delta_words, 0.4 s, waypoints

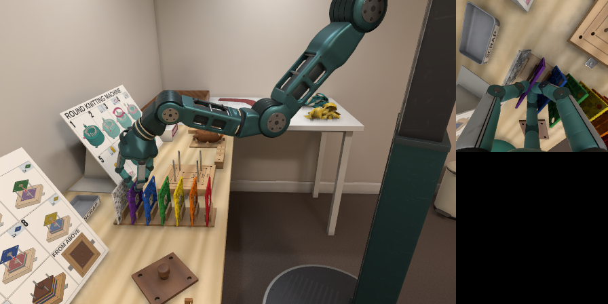R -248 399 666, -17 99 0, 98 17 -4, 0, tips 0 -13 152, 5 3 151, -5 3 152. Base. Camera 503, 0 41 91, 100 1 0

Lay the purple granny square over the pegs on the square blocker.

R right 4 up 112 away 6 tipnear 4 cw 5 tipleft 1 open 44t500534476i465480462m536480461 B500500500
